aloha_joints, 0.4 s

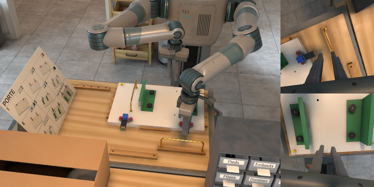R joints 93 30 -84 136 -83 93 118, 403 -95 930, 0 0 -100, -21 -98 -1, 21. L joints 102 -1 -112 48 -65 83 -58, 749 -19 931, -2 0 -100, 97 -23 -2, 24. Torso joints 629. Base. Camera 1725 -69 1935, -76 -11 -65, -13 99 -1
[1.787, -0.023, -1.954, 0.836, -1.140, 1.448, -1.013, 0.19, 1.623, 0.529, -1.471, 2.365, -1.456, 1.625, 2.053, 0.16, 0.629, 0.000, 0.000, 0.000]

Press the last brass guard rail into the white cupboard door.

[1.739, -0.099, -1.973, 0.670, -1.134, 1.450, -0.866, 0.19, 1.623, 0.544, -1.471, 2.367, -1.458, 1.629, 2.039, 0.16, 0.629, 0.000, 0.000, 0.000]
